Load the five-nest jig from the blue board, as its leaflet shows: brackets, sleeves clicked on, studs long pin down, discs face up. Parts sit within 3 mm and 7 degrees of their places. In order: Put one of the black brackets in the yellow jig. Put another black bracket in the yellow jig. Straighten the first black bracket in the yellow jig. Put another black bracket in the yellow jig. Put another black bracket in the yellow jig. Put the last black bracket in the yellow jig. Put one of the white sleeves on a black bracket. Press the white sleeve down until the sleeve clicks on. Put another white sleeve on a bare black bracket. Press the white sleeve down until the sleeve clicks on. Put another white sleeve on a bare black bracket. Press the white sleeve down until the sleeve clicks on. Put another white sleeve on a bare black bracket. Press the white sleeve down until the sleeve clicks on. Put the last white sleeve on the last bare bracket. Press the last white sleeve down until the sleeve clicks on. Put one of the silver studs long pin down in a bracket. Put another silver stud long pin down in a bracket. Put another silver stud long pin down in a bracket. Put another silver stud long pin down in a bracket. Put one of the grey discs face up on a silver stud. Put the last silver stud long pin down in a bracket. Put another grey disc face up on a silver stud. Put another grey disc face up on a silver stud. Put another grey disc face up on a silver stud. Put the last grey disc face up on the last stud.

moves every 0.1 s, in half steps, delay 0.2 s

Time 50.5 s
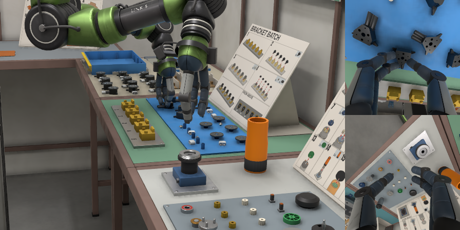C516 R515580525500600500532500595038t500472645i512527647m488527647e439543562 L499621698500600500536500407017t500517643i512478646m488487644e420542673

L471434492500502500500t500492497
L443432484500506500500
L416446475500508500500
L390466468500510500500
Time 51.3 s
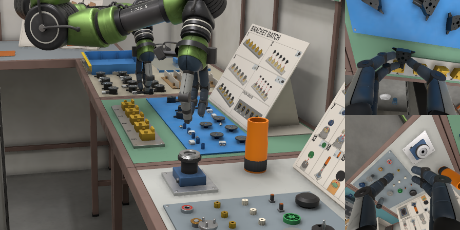C516 R515580525500600500532500595038t500472645i512527647m488527647e439543562 L477609692501600500529500404017t500517644i512479646m488487644e400542661

L459516488501504503500
L480514494
hold
hold
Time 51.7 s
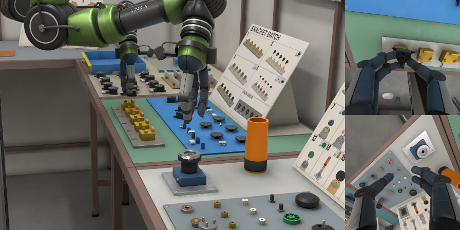C516 R515580525500600500532500595038t500472645i512527647m488527647e439543562 L469610689500600500526500404017t500517644i512479646m488487644e395541657

hold
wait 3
L497486501
L500472500
L512460504
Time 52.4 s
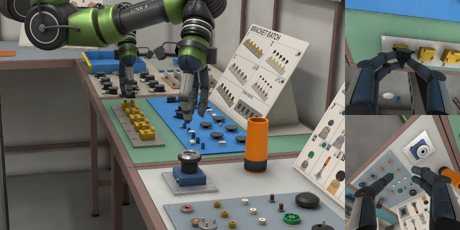C516 R515580525500600500532500595038t500472645i512527647m488527647e439543562 L468611689500600500526500403017t500517644i512479646m488487644e395541657

L529458508498498499500
L561474518498496499500
L591496524498492499500
L614520532500492500500
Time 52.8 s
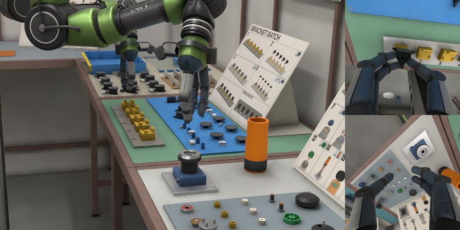C516 R515580525500600500532500595038t500472645i512527647m488527647e439543562 L471605690500600500527500404017t500517644i512479646m488487644e397541659

L624538535501490498500
L608556531501492498500
L583566522501494498500
L549562514
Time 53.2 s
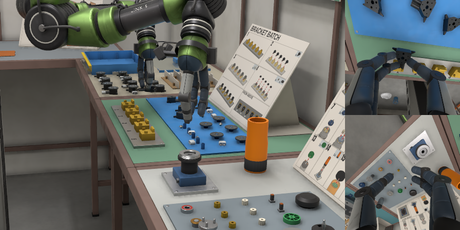C516 R515580525500600500532500595038t500472645i512527647m488527647e439543562 L489609695500600500531500405017t500517644i512479646m488487644e411543669

L524548506
L508528502
L500514500
Lt500493498i500514496m500503499
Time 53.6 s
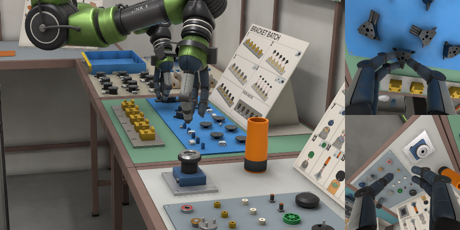C516 R515580525500600500532500595038t500472645i512527647m488527647e439543562 L497618697500600500533500406017t500517644i512479646m488487644e418543672

hold
hold
hold
L498502499500498500500
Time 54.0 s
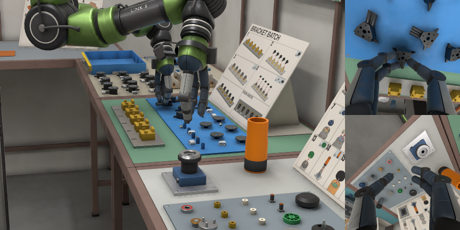C516 R515580525500600500532500595038t500472645i512527647m488527647e439543562 L497619697500600500533500406017t500517644i512479646m488488644e418543672

L498506499
L498512499
L500512500
L500510500
